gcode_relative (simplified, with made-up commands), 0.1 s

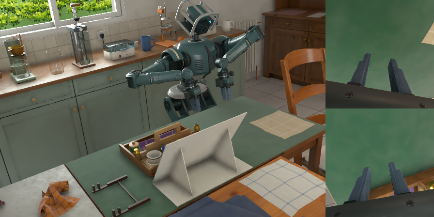R 373 -286 110, 25 6 -97, 97 -1 25, 33. L 377 -61 110, 25 -5 -97, 97 0 25, 33. Base. Camera 1753 -1339 901, -78 47 -41, 55 83 -9

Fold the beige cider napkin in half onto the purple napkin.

M100 (base) 2.0 -6.2 0.3
